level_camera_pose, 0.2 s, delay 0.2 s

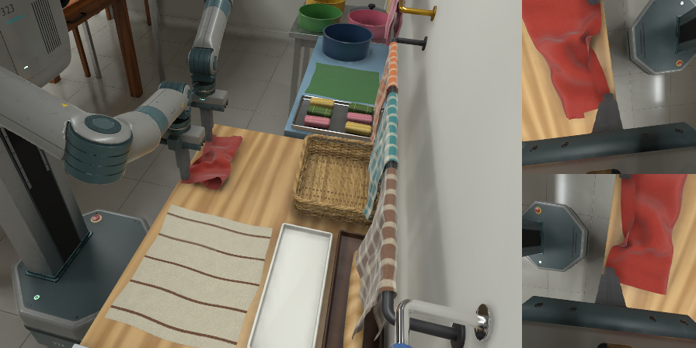R -195 783 866, 1 100 0, 97 -1 -25, 0. L -146 783 1052, 1 100 0, -97 1 25, 0. Base. Camera 1616, 2 67 75, 100 -3 0
R451696466501600500597499475000 L463696513501600500403501525000 B500500500

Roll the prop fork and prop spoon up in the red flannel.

R449696467500600501597500475000 L461696514500600500403500525000
